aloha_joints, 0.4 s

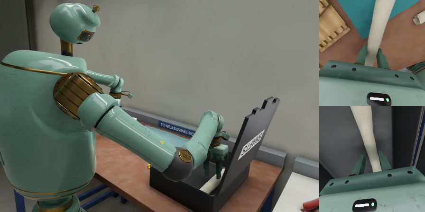R joints 55 33 -45 85 93 -132 -120, 543 -284 56, 5 -13 -99, 34 -93 14, 39. L joints 90 78 -92 129 114 -101 57, 358 337 126, -1 0 -100, -43 -90 0, 28. Torso joints 325. Base. Camera -37 -833 509, 49 84 -24, 87 -50 4
[1.571, 1.370, -1.611, 2.258, 1.991, -1.758, 0.994, 0.26, 0.962, 0.581, -0.779, 1.488, 1.629, -2.295, -2.097, 0.35, 0.325, 0.000, 0.000, 0.000]

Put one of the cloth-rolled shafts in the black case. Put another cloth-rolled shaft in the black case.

[1.575, 1.371, -1.608, 2.261, 1.998, -1.763, 0.997, 0.17, 0.982, 0.582, -0.794, 1.500, 1.669, -2.327, -2.030, 0.38, 0.325, 0.000, 0.000, 0.000]
